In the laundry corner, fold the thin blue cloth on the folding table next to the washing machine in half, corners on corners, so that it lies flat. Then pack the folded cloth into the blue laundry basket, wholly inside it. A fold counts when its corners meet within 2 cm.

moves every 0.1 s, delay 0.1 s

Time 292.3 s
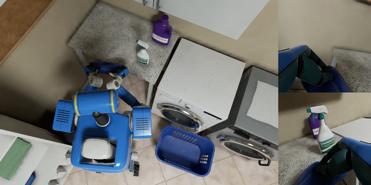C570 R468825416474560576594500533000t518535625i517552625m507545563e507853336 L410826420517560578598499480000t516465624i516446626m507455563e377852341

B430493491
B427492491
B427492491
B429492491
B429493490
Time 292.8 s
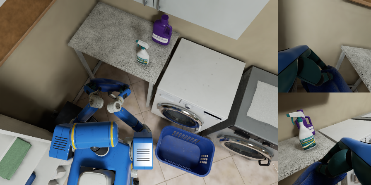C570 R472825376477560576596500530000t518535625i517552625m507545563e509853295 L415826383519560578597499476000t516465624i516446626m507455563e379852305

B431493491
B433493492
B436493492
B440494492
B444494493
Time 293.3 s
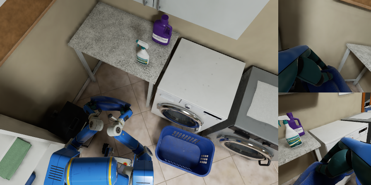C570 R476825338479560577596500526000t518535625i517552625m507545563e510853256 L418826346522560577596499473000t516465624i516446626m507455563e380852270

B450494493
B455495494
B461496495
B467496496
B473497497
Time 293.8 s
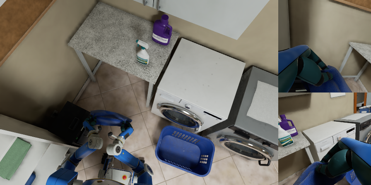C570 R478825308481560578597500524000t518535625i517552625m507545563e510853224 L421826319524560576596499471000t516465624i516446626m507455563e380852242

B481498497
B487499498
hold
R500499500 B499497499
B502490498
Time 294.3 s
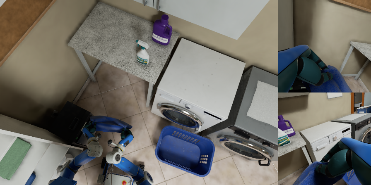C570 R478825300482560578597500523000t518535625i517552625m507545563e509853218 L421826311524560576595499470000t516465624i516446626m507455563e380852236

B503482498
B503474496
B504466495
B505459494
B506453492
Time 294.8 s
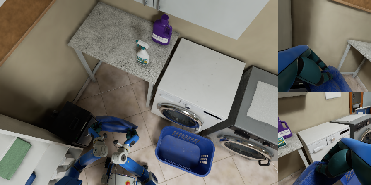C570 R490825300483560578598499522000t518535625i517552625m507545563e521853216 L433826311526560576595499469000t516465624i516446626m507455563e392852237

B506447491
B507442491
B507437490
B507434489
B508432489
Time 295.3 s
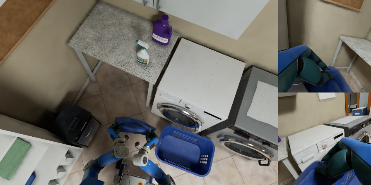C570 R524825296485560579598500519000t518535625i517552625m507545563e552853211 L467826309528560575594499466000t516465624i516447626m507455563e424852236

B508430489
B508429489
B508429488
B508431489
B507433489
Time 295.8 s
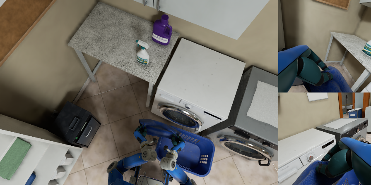C570 R567825289489560579599500514000t518535625i517552625m507545563e591853203 L511826305531560574592499462000t516465624i516447626m507455563e464852233

B507437490
B507442491
Ri509461475 B506447491
Li509539475 B505452492
B505459493
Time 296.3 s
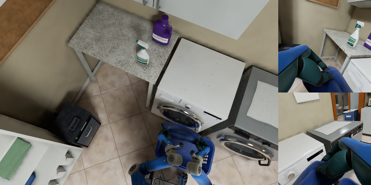C570 R605825281491560580599500511000t517535625i517552626m507545563e625853195 L550826299534560572591499458000t517465624i516447626m507455563e499852230

B504465494
B503473496
B503481497
B502489498
hold
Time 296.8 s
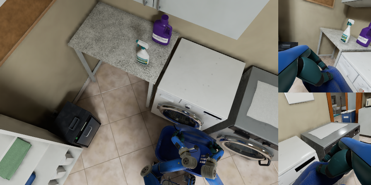C570 R625825277493560580600500509000t517535625i516552626m507545563e643852190 L570826295535560572590500457000t517465624i516447626m507455563e518852227

hold
hold
hold
hold
R506505499498498500500 L505504499499503501500e504504492
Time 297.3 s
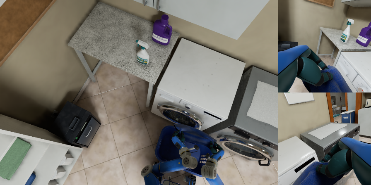C570 R625825277493560580600500509000t517535625i516552626m507545563e644853190 L570826296535560572590499457000t517465624i516447626m507455563e519852227

R510511499496496499500 L509511499497507503500e507508484
R515519499494495499500 L515518499495512505500e510510477
R519523500492493498500 L519523499494515506500e505508480
R522526500491492498500 L521526500494516506500
R523527500491492498500 L521526500494516506500
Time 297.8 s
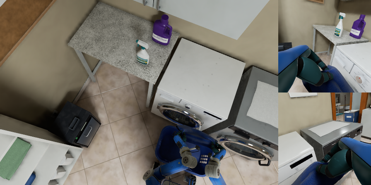C570 R630833277489567574599499516000t517535625i517552626m507545563e650854185 L576833295541567562583501444000t517465624i516447626m507455563e522856220

R522527500492492498500 L521526500494516506500
R521527500491492498500e521499485 L521526500494516506500
R521526500491492498500e521497487 L521525500494516506500t503458478
R520524500492493498500e519497489 L520523500494515506500
R516520500494494499500 L516519500494513505500
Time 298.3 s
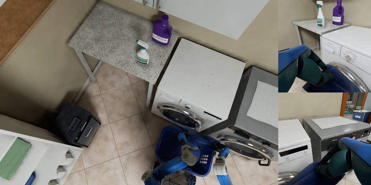C570 R642848277482578560595499530000t518535625i517552626m507545563e660854177 L588848295548578541563502423000t518466625i516448625m507455563e519855219

R512514500495495499500 L512514500496510503500i509539475
R506507499 L506507500498506502500
R502501499
hold
hold
